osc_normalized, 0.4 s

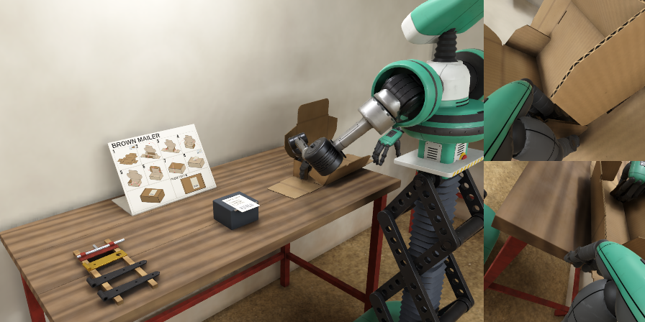R 333 -303 886, 1 -4 -100, 21 98 -3, 96, tips 15 -13 123, 21 105 124, 4 107 125, -13 107 122, -28 103 103. L 504 81 869, 31 2 -95, -10 99 -1, 0, tips 18 -36 124, 21 -48 125, 5 -50 123, -12 -51 120, -27 -49 109. Base. Camera -637 1364 1559, 72 -60 -34, -64 -76 -3

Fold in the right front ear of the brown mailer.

[0.201, 0.170, -0.012, 0.117, -0.032, -0.296, -1.00, 0.000, 0.000, 0.000, 0.000, 0.000, 0.000, 0.000, 0.000, 0.000, 0.000, 0.000, 0.000, 0.000, 0.000, 0.000, 0.000, 0.000, 0.000, 0.000, 0.000, 0.000, 1.00, 0.000, 0.000, 0.000, 0.000, 0.000, 0.000, 0.000, 0.000, 0.000, 0.000, 0.000, 0.000, 0.000, 0.000, 0.000, 0.000, 0.000, 0.000]
